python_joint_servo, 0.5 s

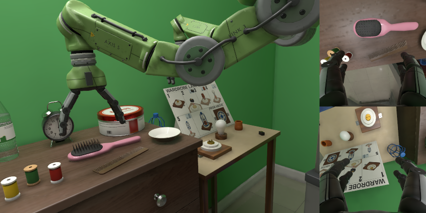R joints -15 34 49 27 125 141 51, 629 -54 310, 0 0 -100, 2 100 0, 107, tips 18 -62 147, 18 61 147, -18 61 147, -18 -61 147. L joints 46 -42 91 69 107 163 151, 308 434 267, 0 0 -100, 0 -100 0, 126, tips 18 74 147, 18 -74 147, -18 -74 147, -18 74 147. Torso joints 831. Base. Camera -263 511 419, 88 -43 -22, -45 -89 -7
right.servo_j([-0.254, 0.591, 0.856, 0.472, 2.181, 2.469, 0.884])
right.gripper.move(0.107)
right.move_thumb(0.018, -0.062, 0.147)
right.move_index(0.018, 0.061, 0.147)
right.move_middle(-0.018, 0.061, 0.147)
right.move_ring(-0.018, -0.061, 0.147)
left.servo_j([0.806, -0.727, 1.585, 1.197, 1.863, 2.844, 2.627])
left.gripper.move(0.126)
left.move_thumb(0.018, 0.074, 0.147)
left.move_index(0.018, -0.074, 0.147)
left.move_middle(-0.018, -0.074, 0.147)
left.move_ring(-0.018, 0.074, 0.147)
torso.move(0.831)
base.move(0.000, 0.000, 0.000)

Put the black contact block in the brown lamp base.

right.servo_j([-0.067, 0.181, 1.039, 0.686, 2.188, 2.452, 0.784])
right.gripper.move(0.075)
right.move_thumb(0.018, -0.049, 0.147)
right.move_index(0.018, 0.040, 0.147)
right.move_middle(-0.018, 0.040, 0.147)
right.move_ring(-0.018, -0.040, 0.147)
left.servo_j([0.805, -0.724, 1.582, 1.197, 1.863, 2.843, 2.629])
